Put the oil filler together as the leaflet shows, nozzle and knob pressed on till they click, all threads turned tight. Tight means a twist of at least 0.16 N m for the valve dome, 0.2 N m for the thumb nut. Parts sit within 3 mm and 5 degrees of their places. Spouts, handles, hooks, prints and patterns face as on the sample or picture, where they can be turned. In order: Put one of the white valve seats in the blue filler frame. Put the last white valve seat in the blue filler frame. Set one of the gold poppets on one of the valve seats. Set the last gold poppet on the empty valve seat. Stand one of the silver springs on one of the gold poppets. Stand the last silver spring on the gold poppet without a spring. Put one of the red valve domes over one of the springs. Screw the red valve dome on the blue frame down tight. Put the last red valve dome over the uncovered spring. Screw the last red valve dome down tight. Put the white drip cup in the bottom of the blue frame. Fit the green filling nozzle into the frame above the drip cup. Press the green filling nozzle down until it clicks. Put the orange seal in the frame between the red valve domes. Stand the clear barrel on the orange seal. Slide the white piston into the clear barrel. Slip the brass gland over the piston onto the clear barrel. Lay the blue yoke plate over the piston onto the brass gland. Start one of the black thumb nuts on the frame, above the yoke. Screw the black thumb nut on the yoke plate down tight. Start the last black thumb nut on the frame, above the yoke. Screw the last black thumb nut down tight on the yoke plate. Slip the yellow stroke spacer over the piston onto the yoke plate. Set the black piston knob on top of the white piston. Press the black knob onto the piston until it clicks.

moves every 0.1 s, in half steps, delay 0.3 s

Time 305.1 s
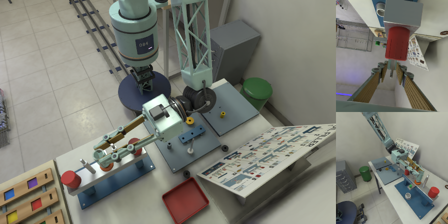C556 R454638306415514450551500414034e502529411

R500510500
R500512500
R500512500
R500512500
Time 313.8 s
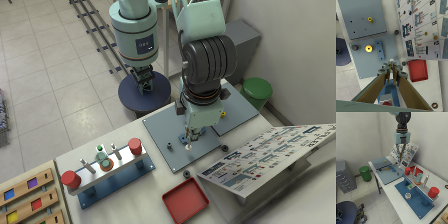C556 R518647326500600500518500402006e486504425

R433424476
R430424478
R426424478500500502500
R427428476
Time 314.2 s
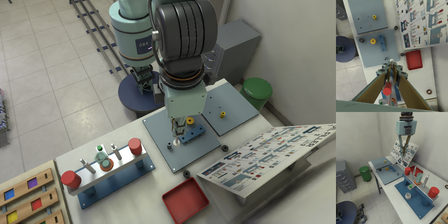C556 R506631322501600500518500402006e479500427

R425430475
R423432475
R419436475
R417440472
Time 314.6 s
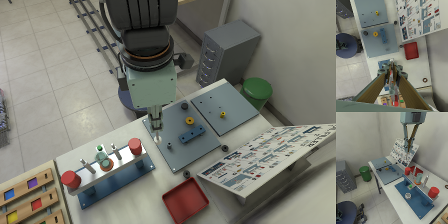C556 R488612316501600500518500402006e468496429

R419448473
R421458475
R426476478
R436494479
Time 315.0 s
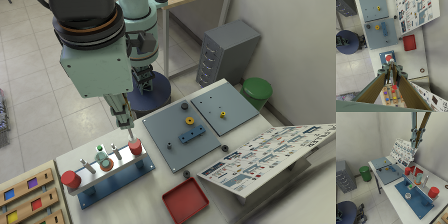C556 R470598311501600500518500402006e459497427

R448516481
R460532486
R473548492
R486556496
